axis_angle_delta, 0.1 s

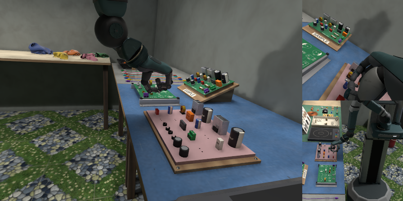R 207 -475 887, 23 -19 -95, 1 -98 20, 0, tips 18 37 106, 19 53 108, 7 44 68. Base. Camera -302 -312 1044, 91 -25 -33, -24 -97 8

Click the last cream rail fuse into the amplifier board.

position: 0.0 0.0 0.0; thumb: 0.0 0.2 -0.1; index: 0.0 -0.2 -0.2; middle: 0.0 0.0 0.0
base: 5.7 0.0 -0.2
